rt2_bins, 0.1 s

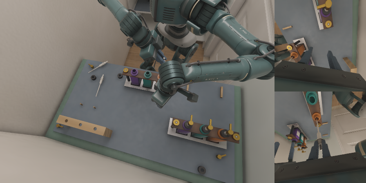R 330 233 291, -35 47 -81, -80 -61 0, 12. L 440 359 245, 0 0 -100, 99 13 0, 50. Base. Camera 608 463 783, -19 -36 -91, -77 64 -9

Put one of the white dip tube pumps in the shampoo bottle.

0 128 128 118 128 128 128 238 128 128 128 128 128 128 140 128 128 128
